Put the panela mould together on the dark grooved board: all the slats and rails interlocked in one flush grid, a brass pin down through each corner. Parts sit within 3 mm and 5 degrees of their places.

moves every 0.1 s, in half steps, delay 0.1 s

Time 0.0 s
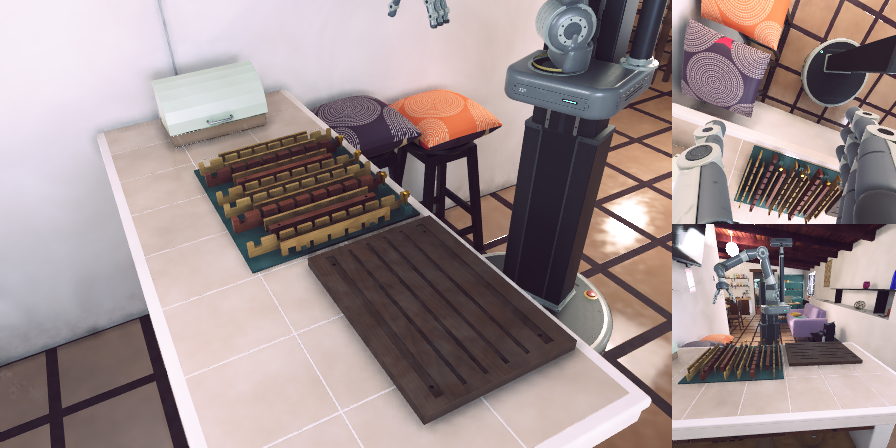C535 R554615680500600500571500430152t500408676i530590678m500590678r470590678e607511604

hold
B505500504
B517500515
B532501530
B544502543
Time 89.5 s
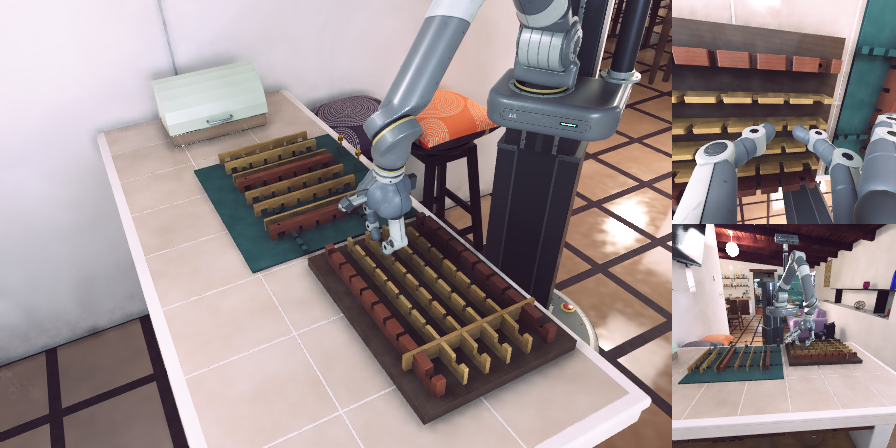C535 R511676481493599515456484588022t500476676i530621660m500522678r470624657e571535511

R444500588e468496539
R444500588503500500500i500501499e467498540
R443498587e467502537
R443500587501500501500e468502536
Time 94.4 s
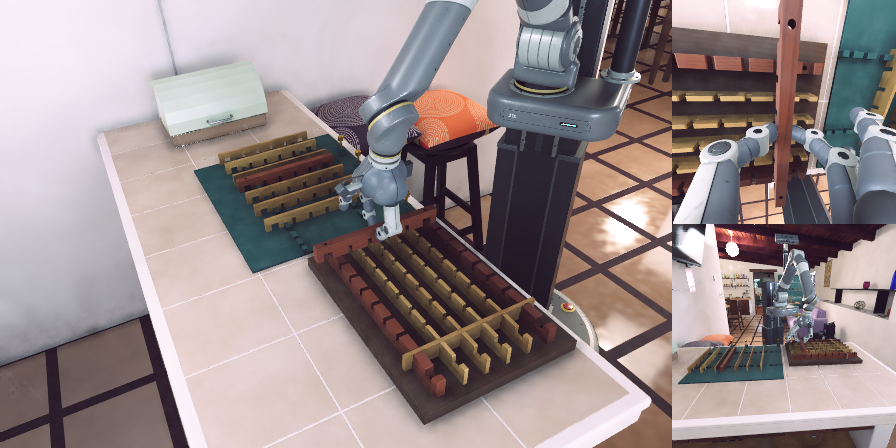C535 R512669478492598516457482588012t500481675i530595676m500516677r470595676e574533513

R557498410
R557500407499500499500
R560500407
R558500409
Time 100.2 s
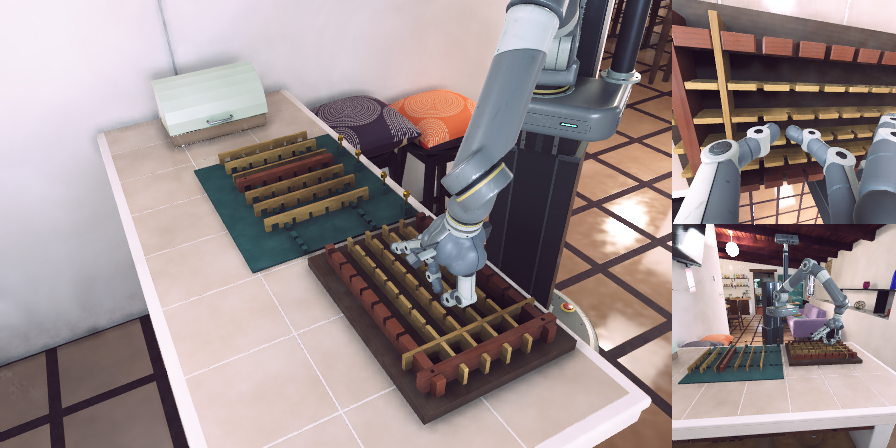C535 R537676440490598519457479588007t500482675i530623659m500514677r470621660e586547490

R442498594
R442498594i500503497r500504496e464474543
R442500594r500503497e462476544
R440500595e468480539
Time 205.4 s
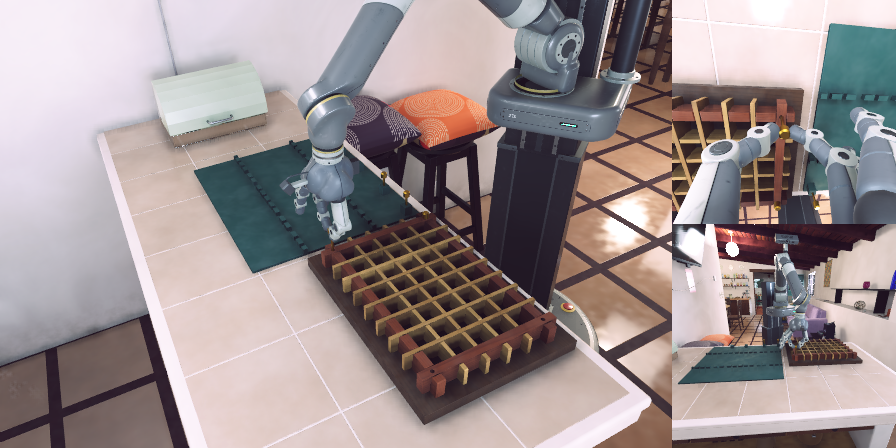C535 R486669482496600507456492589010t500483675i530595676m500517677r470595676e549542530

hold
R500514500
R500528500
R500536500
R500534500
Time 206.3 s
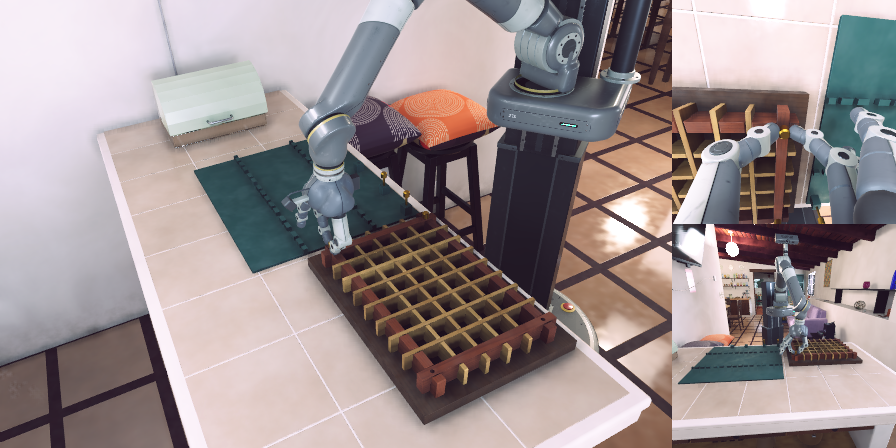C535 R486678482496600507456492589010t500483675i530595676m500517678r470595676e546547528

Rt500502500m500496499
Rt500499500m500501500
Rt500497501m500501500
Rt500495500m500502499
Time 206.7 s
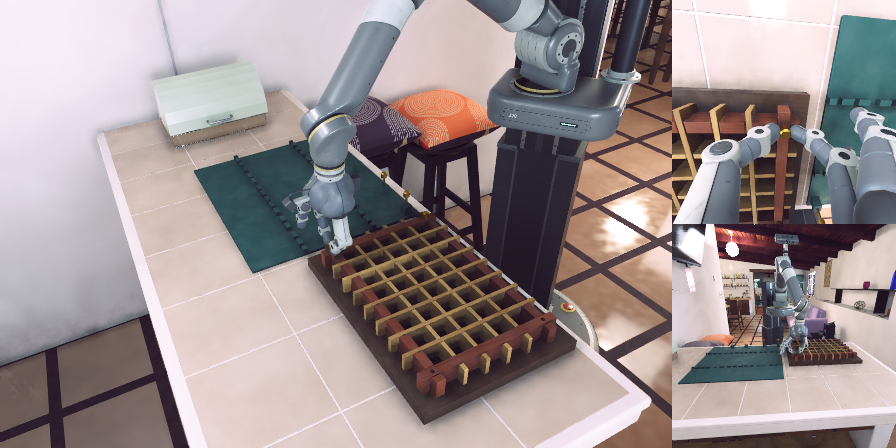C535 R486678482496600507456492589012t500483675i530595676m500518678r470595676e546546528

Rt500494500m500503499
Rt500490501i500514492m500504499r500514493
Rt500489502i500519489m500504500r500520489
Rt500488503i500523486m500502501r500520488
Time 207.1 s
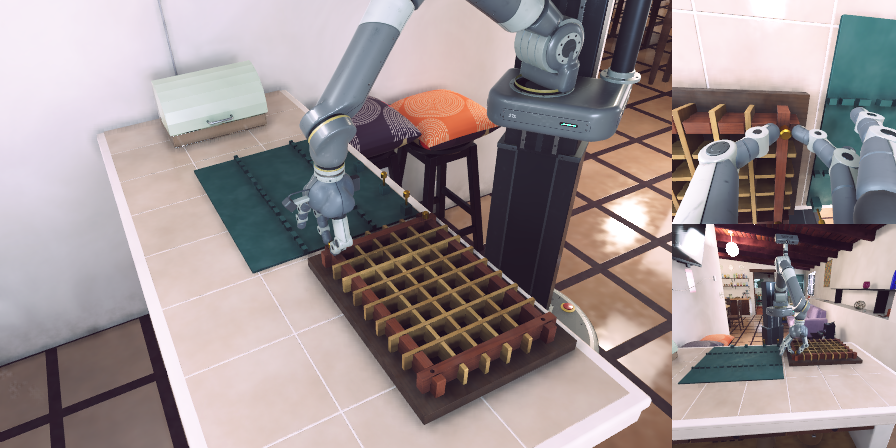C535 R486679482496600507456492589016t500482674i530597675m500522677r470597675e545547528

R501496499t500488503i500517488r500516489
R503484500t500494503i500512490m500498501r500513490
R504474507t500501500i500506495m500497499r500508494e506484514
R509468520t500508498i500499501m500492497r500501499
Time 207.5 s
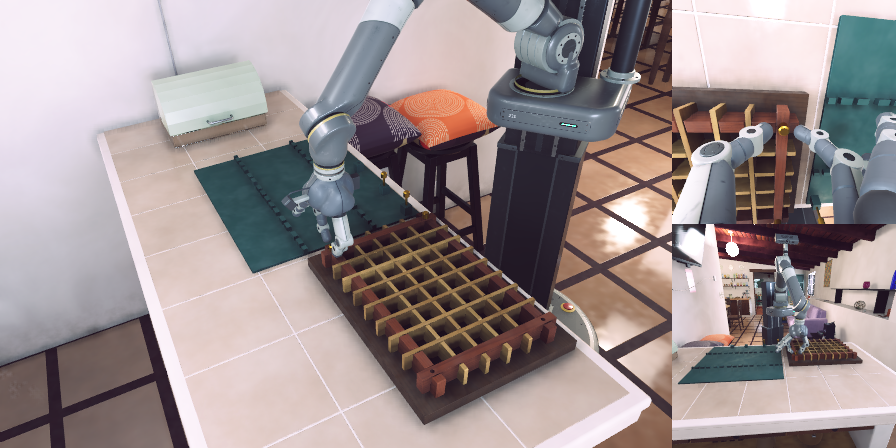C535 R486677482496600507456492589028t500472676i530620660m500524678r470621660e546546528

R519476544t500504500i500502498m500499500r500501498
R529488568t500502499i500501500m500496499r500501499
R536496586t500499501i500503497m500503502r500502498
R542498594m500502501
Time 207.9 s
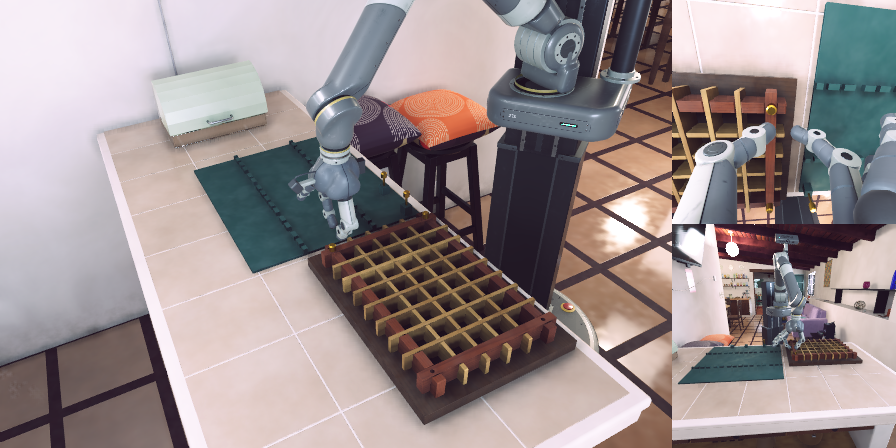C535 R490672491496600507456492589019t500477675i530623658m500520677r470623658e550538534

R544500596t500500501i500501499e526460553
R544500596
R542500597500500497500
R542498597
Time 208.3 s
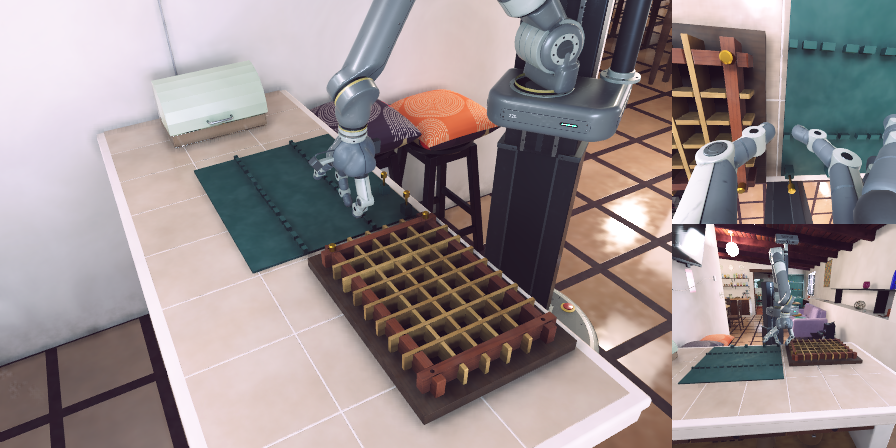C535 R500672512496600507456492589021t500476676i530624657m500521678r470624657e556529545

R542500597
R544500596
R544500596
R542500594e527478546
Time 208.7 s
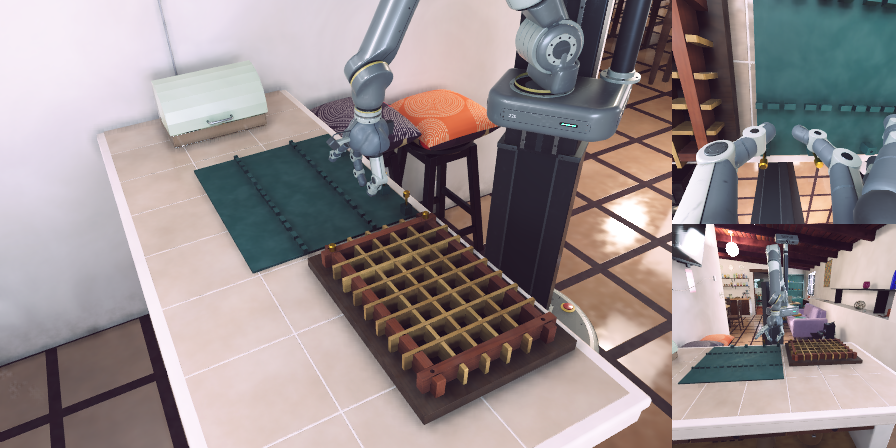C535 R509672533496600507456493589021t500476676i530625657m500521678r470624657e563523555

R539500591
R538502584499500499500
R529508565
R519512541
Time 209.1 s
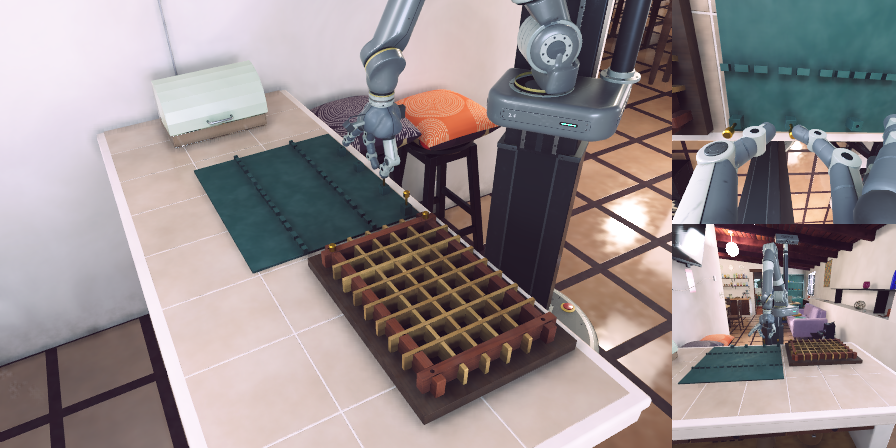C535 R519673555497600506456494589021t500476676i530625657m500521678r470624657e569518566

R509510520
R501506504
R500502500
hold
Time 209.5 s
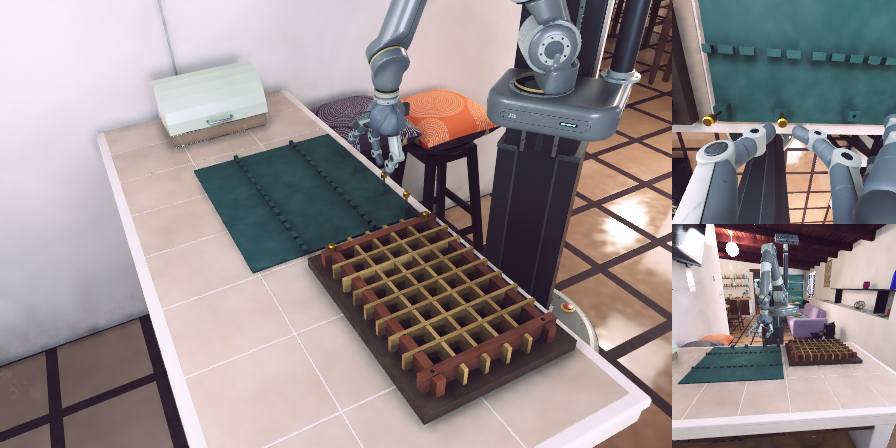C535 R520675559497600506456494589021t500476676i530625657m500521678r470624657e569519566

hold
R497518500
R496534499501502501500
R496532496
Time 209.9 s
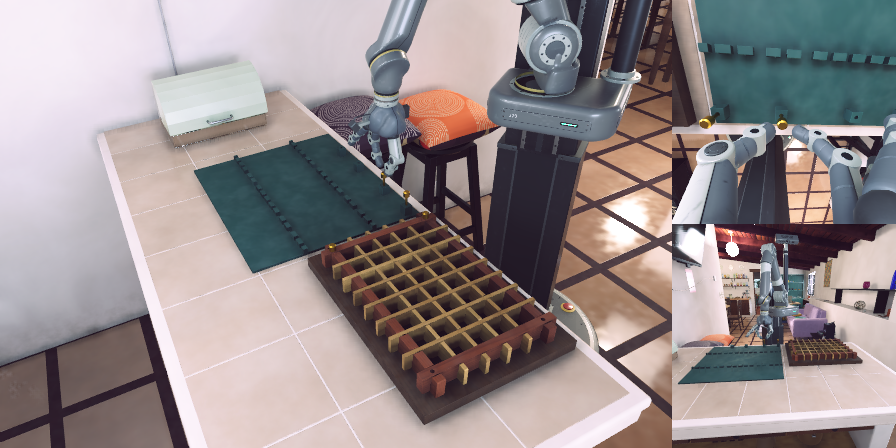C535 R520677559497600506456493589021t500476676i530625657m500521678r470624657e567520566

R499520499
R501510501
hold
hold
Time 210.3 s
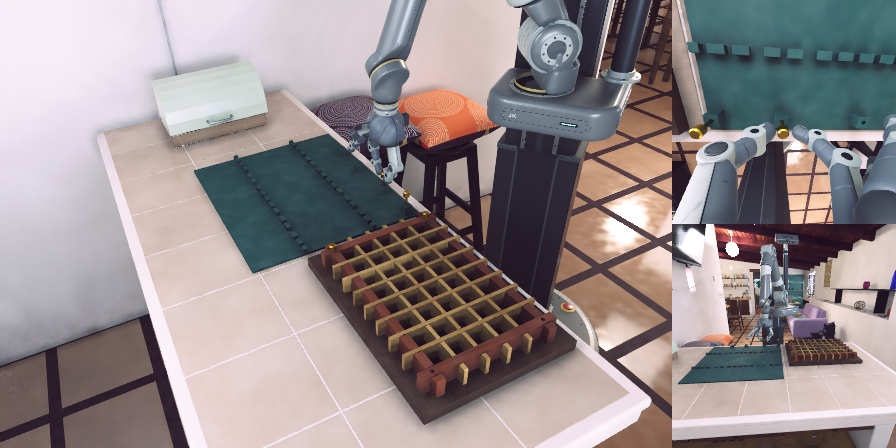C535 R520681559497600506456493590021t500476676i530625657m500521678r470624657e562522564

Rt500505500m500496500
Rt500506500m500495500
Rm500495500
Rt500506500m500495500
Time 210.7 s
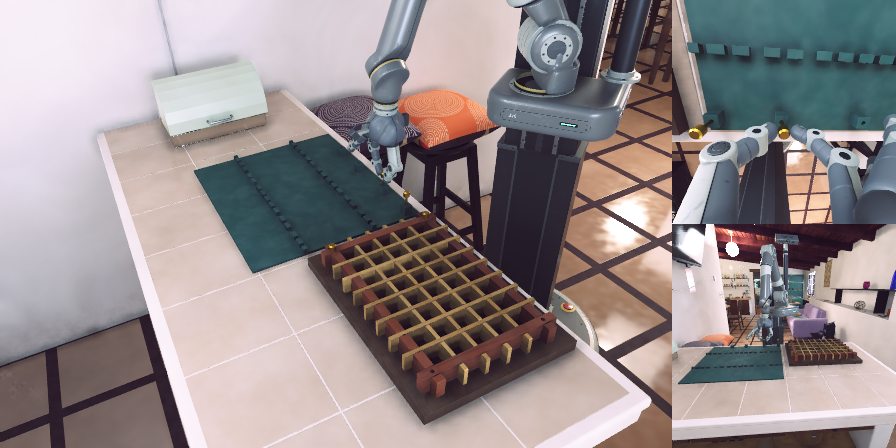C535 R520681559496600507456493590014t500480676i530625657m500518678r470624657e562522564

Rt500502499m500497499
Rt500505497i500497503m500491496r500497503
Rt500508496i500494505m500486494r500493506
Rt500510496i500493506m500485494r500493506
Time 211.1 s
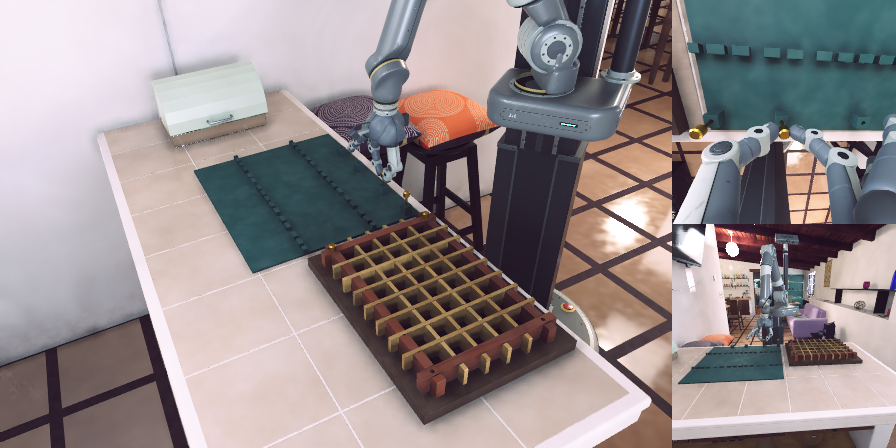C535 R520681559496600507456493590011t500482676i530624658m500517678r470623658e562522564

R500498500i500492506r500492506
R500488500i500492506r500492506
R500474500i500492506r500492506
R501452499i500492505r500492505
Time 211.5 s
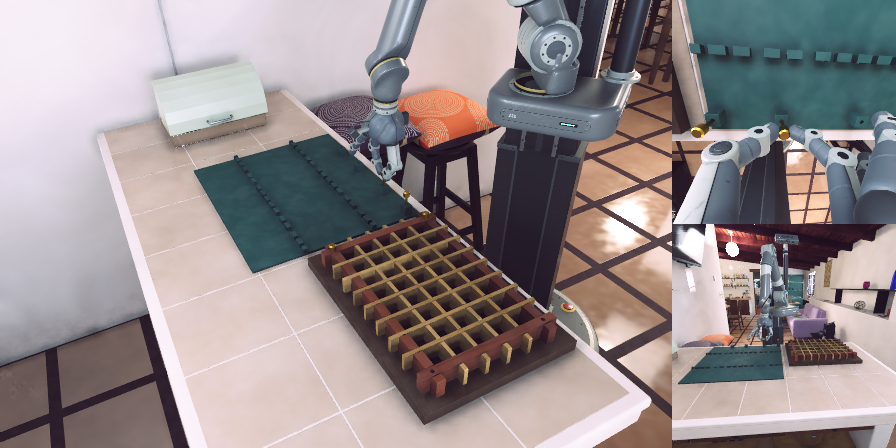C535 R520679559496600507456493590010t500482676i530614665m500516678r470614666e563522564

R504436493i500492505r500492505
R512434473i500492505r500492505
R522442452i500492505r500492505e558474492
R533462429i500492505r500492504
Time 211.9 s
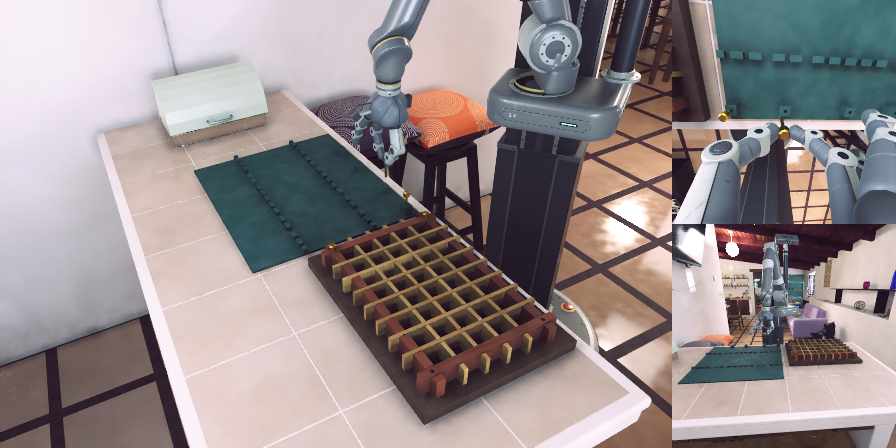C535 R521666555496600506457492590010t500482676i530605671m500516678r470605672e575515565

R541482415i500492504r500495502
R544494403
R544498403r500496501
R543500405i500497501
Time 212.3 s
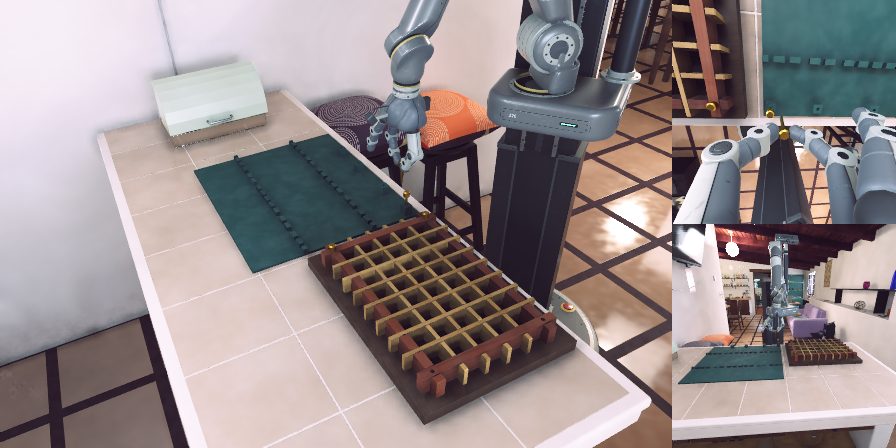C535 R530662536496600507457492590010t500482676i530597675m500516678r470598675e583512559

R543500405
R544500403
R546500405
R544500406e491508469
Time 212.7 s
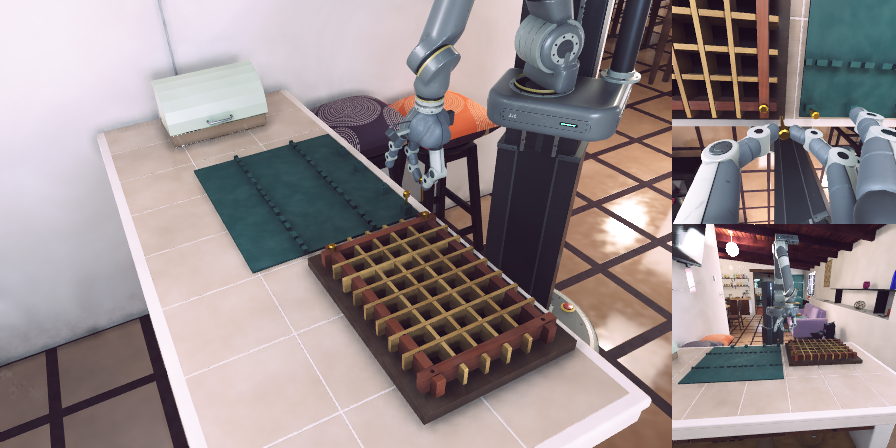C535 R540662515496600507457492590010t500482676i530594676m500516678r470594676e584513551

R543500405e488510466
R543502405e491512461
R544502403500498500500e491514458
R546500405
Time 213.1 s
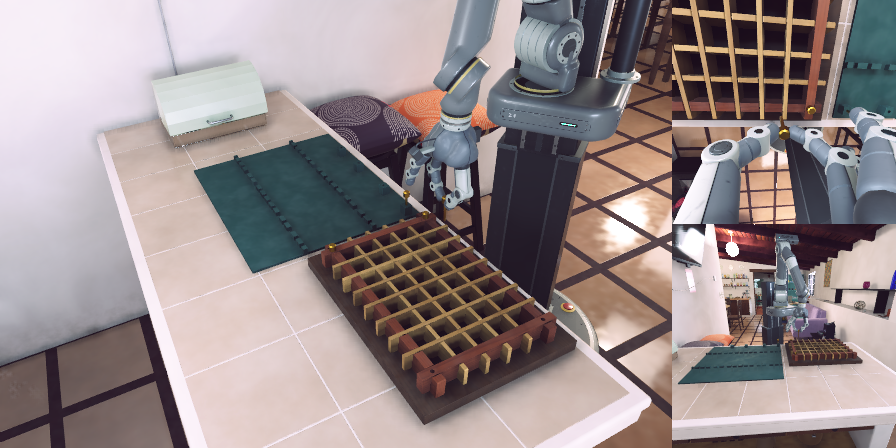C535 R550662494496600507457492590010t500482676i530594676m500516678r470594676e582515543

R544498406
R543500405
R544500403
R546500405
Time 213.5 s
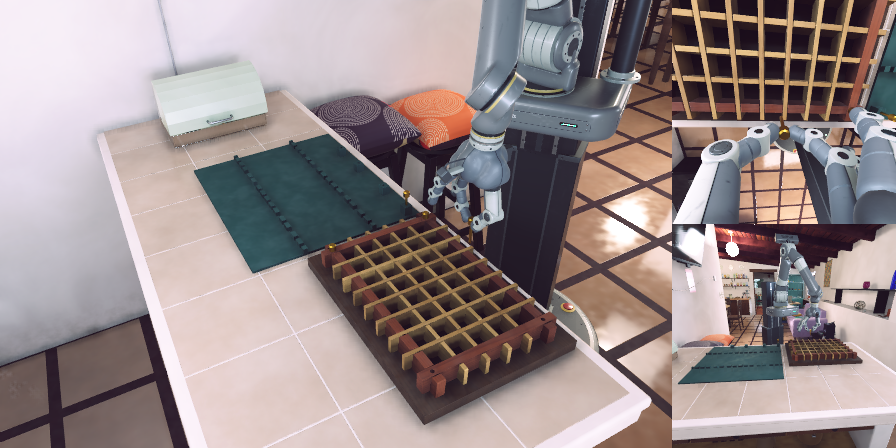C535 R560662472496600508456491589010t500482676i530594676m500516678r470594676e581519532

R544500406
R543500405e494530446
R543500405
R543500405
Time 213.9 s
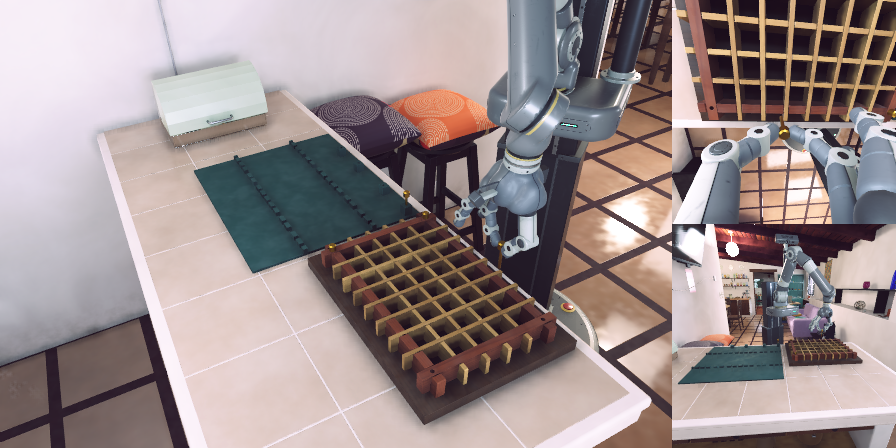C535 R570662451496600508456491589010t500482676i530594676m500516678r470594676e581525519

R544500406
R543500410
R537504419
R528510440
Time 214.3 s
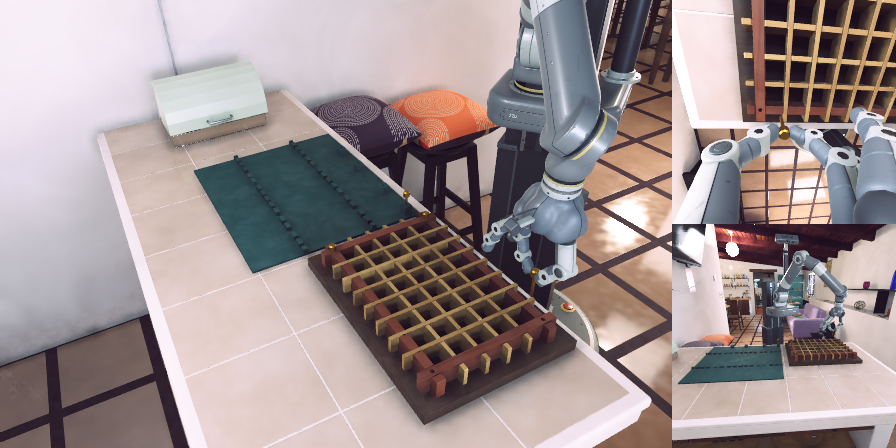C535 R579662431496600508456491589010t500482676i530594676m500516678r470594676e583533506

R517516463e498526473
R507512484
R500506497
hold
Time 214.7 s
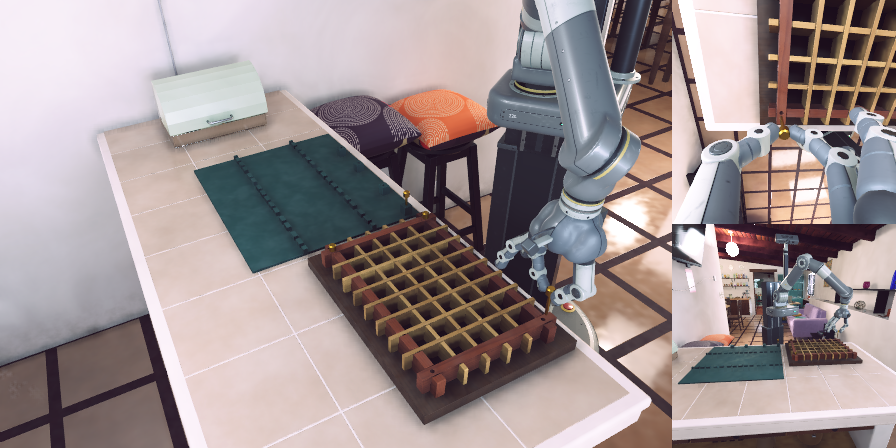C535 R582665424496600508456491589010t500482676i530594676m500516678r470594676e583539499

hold
hold
R497508500501500501500
R496514499504500504500
R496518499
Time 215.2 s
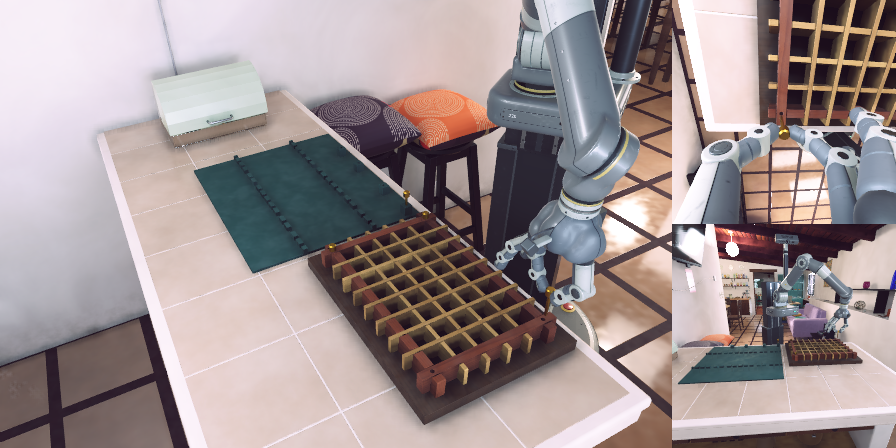C535 R582666424496600508456491589010t500482676i530594676m500516678r470594676e583539499

R499514499
R499508501
R501502501
hold
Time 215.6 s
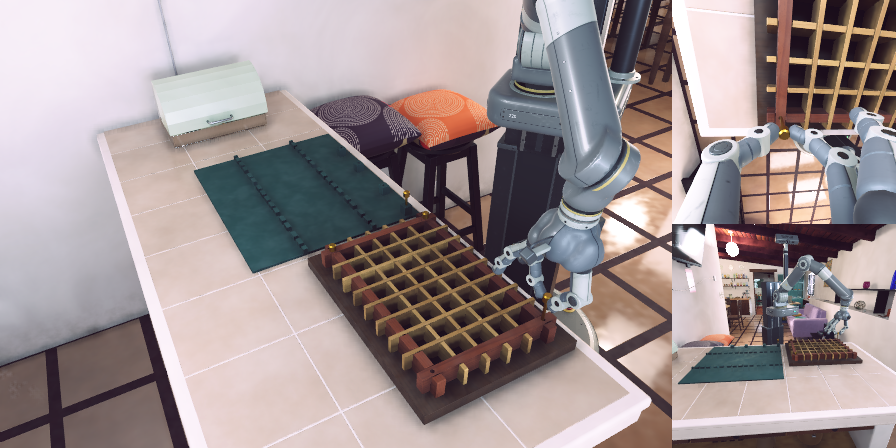C535 R582669424494599509456489589010t500482676i530594676m500516678r470594676e584541497

hold
hold
R499514501
R500530500
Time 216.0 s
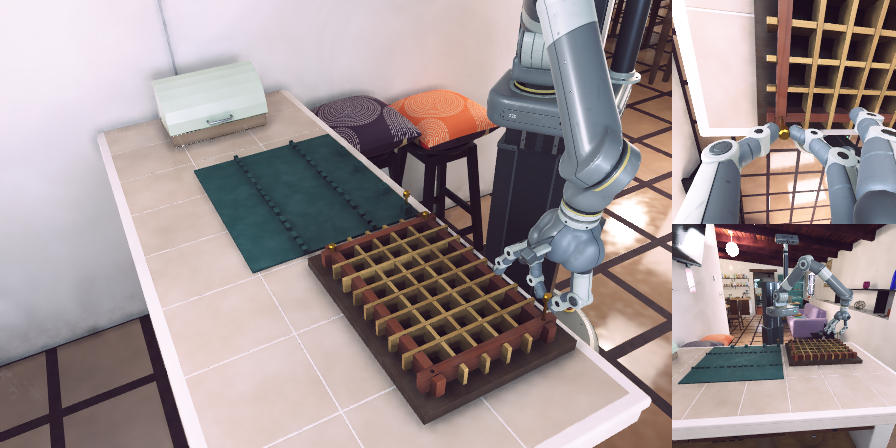C535 R582669424494599509456489589010t500482676i530594676m500516678r470594676e584541497

R500536500
R499534499
R500528500
R500520500
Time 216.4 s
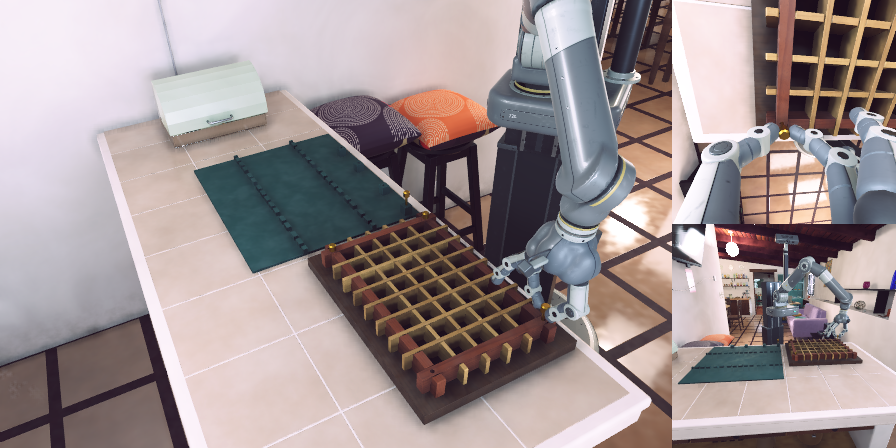C535 R582676424494599509456489589010t500482676i530594676m500516678r470594676e583545494

R500514500
R500510503t500506498m500489496
Rt500502500m500496499
Rt500498501m500501500
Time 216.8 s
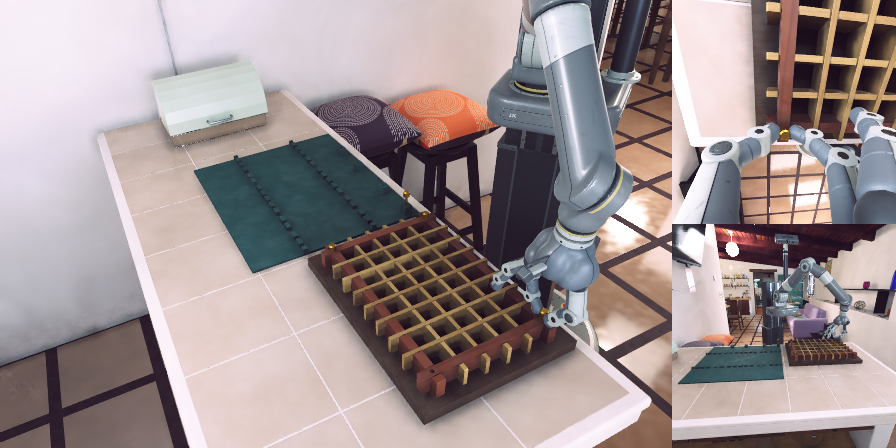C535 R582678423494599508456490589010t500483675i530594676m500517678r470594676e583546493

R500510503503500500500t500497501m500501500
Rt500495500m500502499
Rt500493500m500503499
Rt500490501i500514493m500504499r500514493
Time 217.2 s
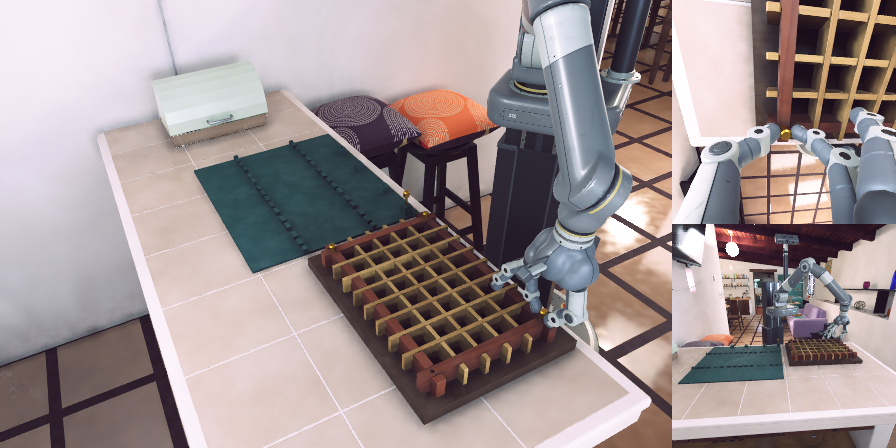C535 R582679423495599509456490589014t500483674i530594676m500520678r470594676e583546493

Rt500489502i500517491m500504500r500517491
Rt500488503i500517490m500502500r500521488
Rt500488504i500516489r500515490
R501504499t500487504i500514490r500512491
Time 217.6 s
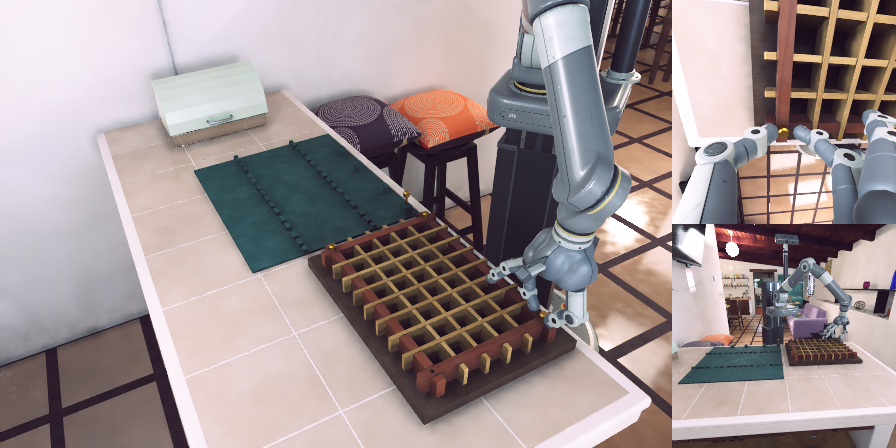C535 R581679424495599509456489589020t500480673i530609669m500523678r470610668e583546493

R501496499t500486504i500511492r500509493
R501486499t500493503i500507494m500498500r500507495
R499474507t500503500i500502498m500497499r500503498e496484516
R492468520t500511497i500497502m500492497r500496503
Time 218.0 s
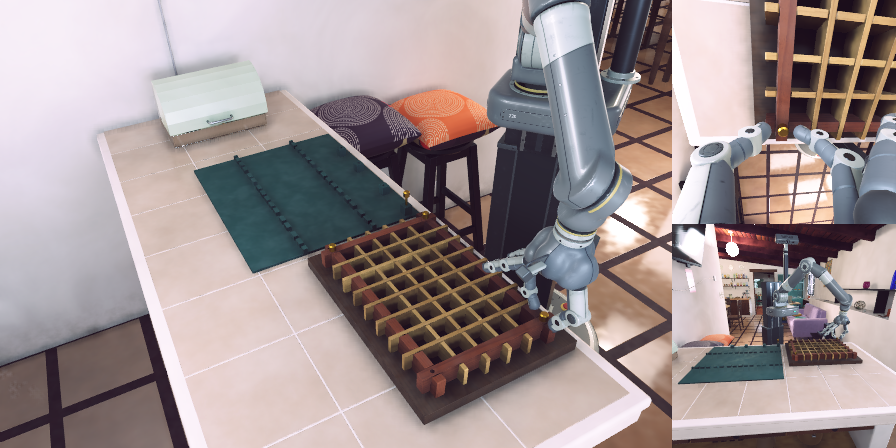C535 R582677424495599509456489589030t500469677i530624658m500523678r470624658e583545493

R479476547t500503499i500502498m500500501r500500499
R468488570t500504499i500502498m500496500r500500499
R460494587499500499500t500499501i500506495m500504502r500504497
R457498595t500503500i500504496m500496499r500501500
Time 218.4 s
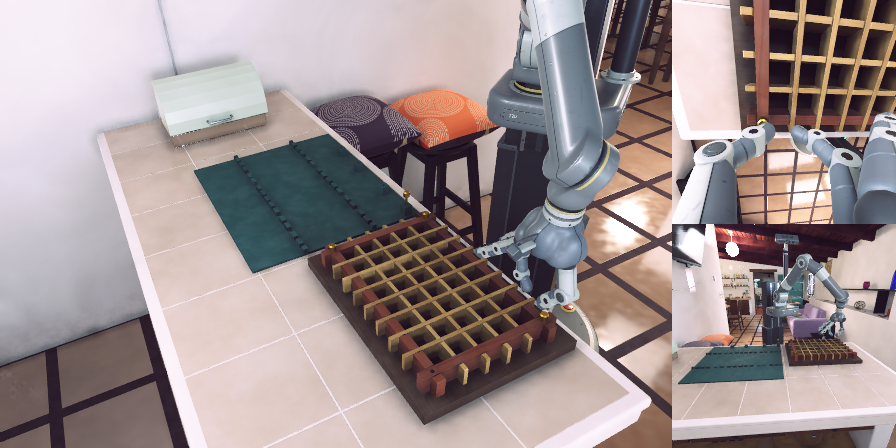C535 R578672433494599509456489589020t500476675i530620661m500520677r470622658e581538501

R457500598t500500501i500505496m500503501r500501499e481462560
R457500598
R457500598i500505496m500503501
R457500598501500499500r500505496
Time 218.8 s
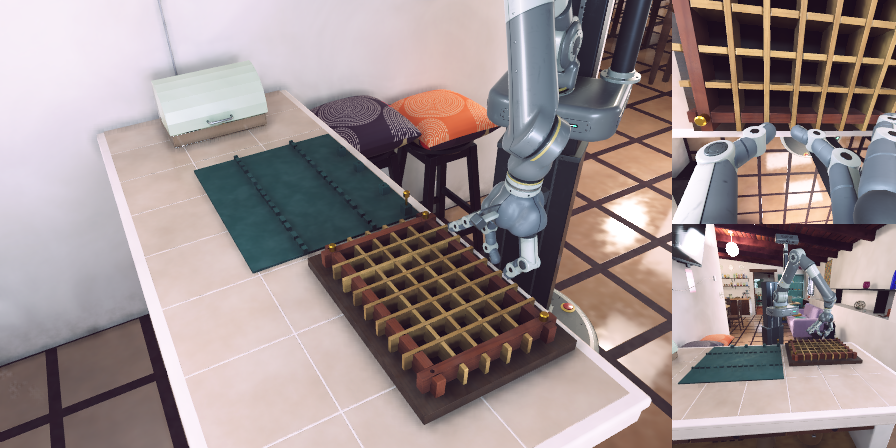C535 R567672457495600508456490589021t500476676i530622659m500521678r470621660e577527517

R457500598i500502498r500505496
R456500597500500500500
R456500597e491478558
R457500598499500499500
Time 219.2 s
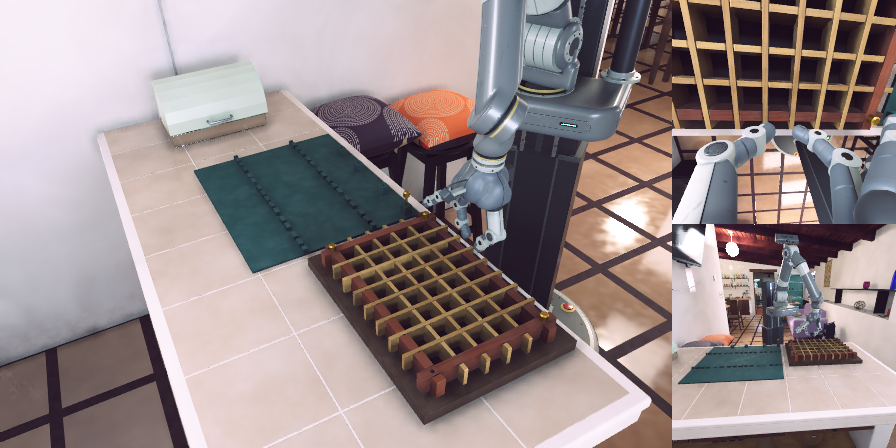C535 R558672476495600508456491589021t500476676i530625657m500521678r470624658e577523526

R456500597
R457500595
R457500595
R457500598
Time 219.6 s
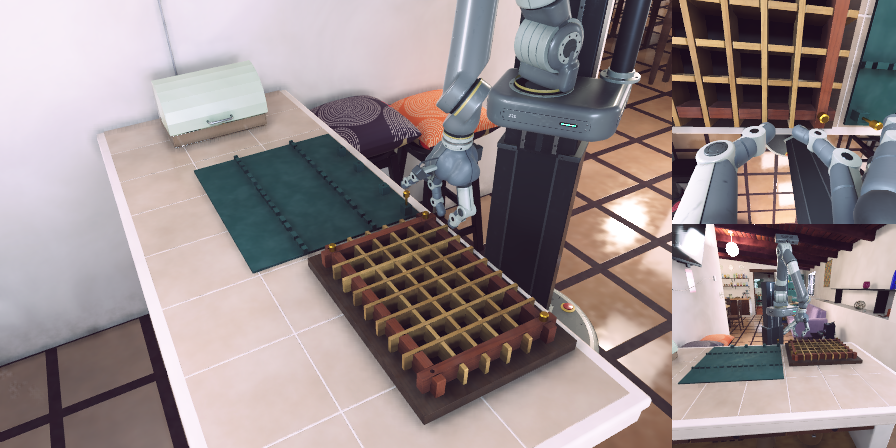C535 R549672497496600506456493589022t500476676i530625657m500521678r470625657e575519539

R457498598
R457500598
R459500594501500499500e489496551
R461502585
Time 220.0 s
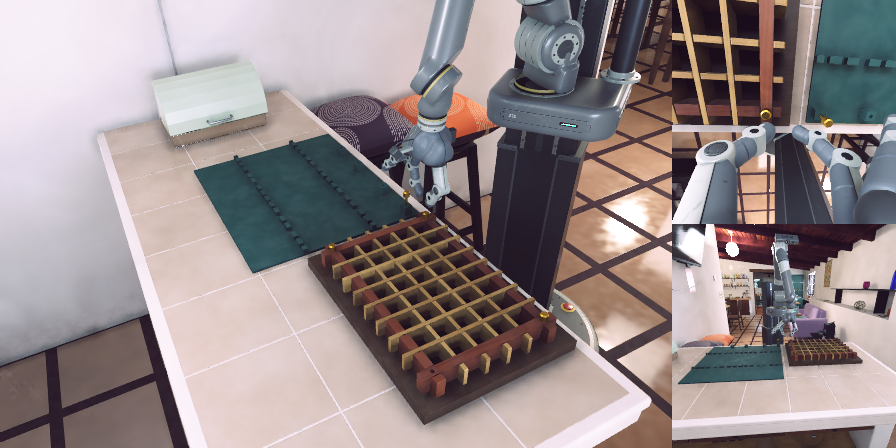C535 R539672519496600506456493589022t500476676i530625657m500521678r470625657e575517549

R470506565500502500500
R481512543
R492510520500500500500
R497506506
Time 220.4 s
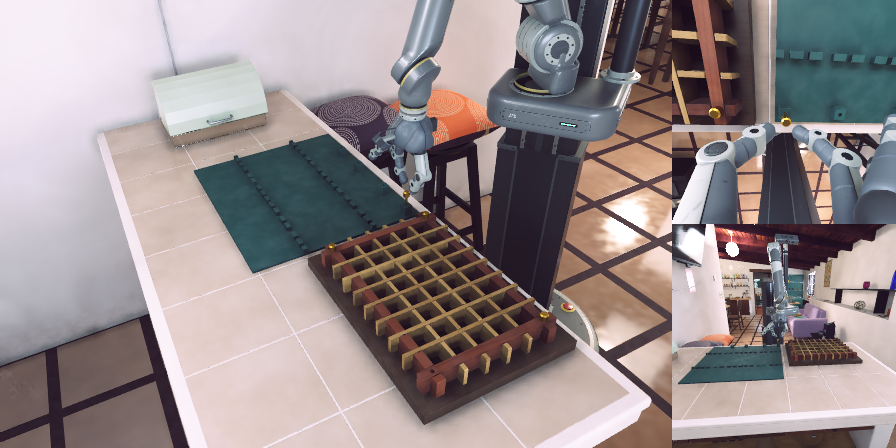C535 R533674534497600506456493590022t500476676i530625657m500521678r470625657e572517557

hold
hold
hold
hold
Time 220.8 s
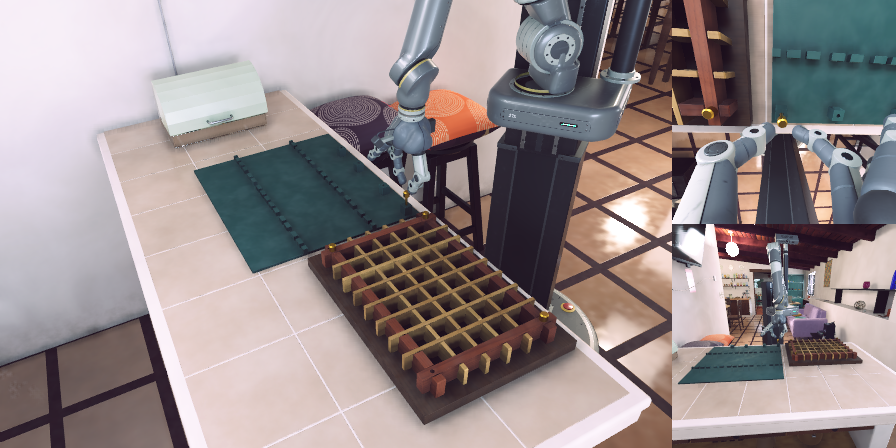C535 R533675534497600506456493589022t500476676i530625657m500521678r470625657e571518557

R499518499
R497534497501500501500
R496532496
R497520497
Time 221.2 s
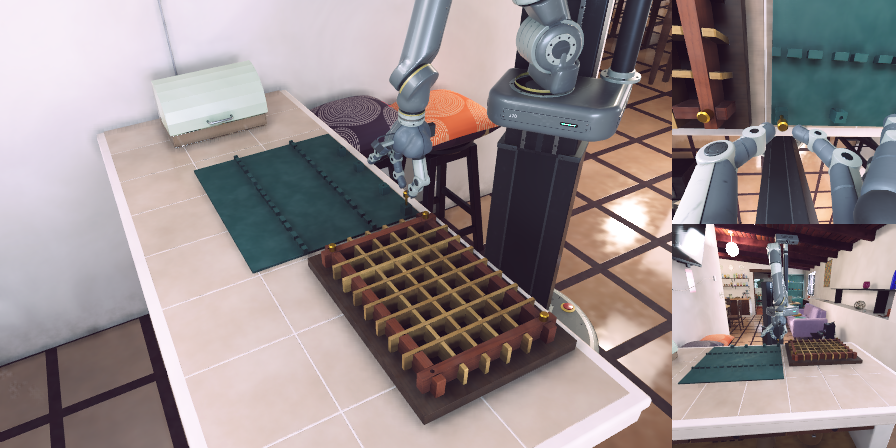C535 R532678534497600506456493590022t500476676i530625657m500521678r470625657e568520555

hold
hold
R500500500
Rt500505500m500496500
